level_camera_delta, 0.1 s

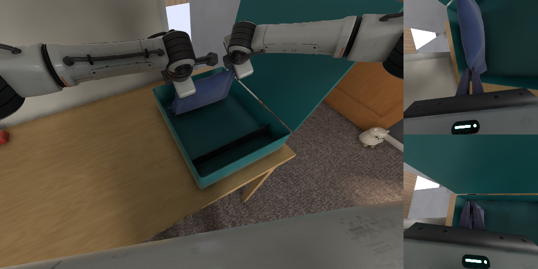R 129 378 585, 12 74 67, 38 59 -72, 6. L -79 380 477, -12 80 59, 37 59 -72, 7. Base. Head -9 54. Camera 1328, 0 81 58, 100 0 0

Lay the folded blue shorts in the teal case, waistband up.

R505500492498500500498 L504500492499500500498 B500500500
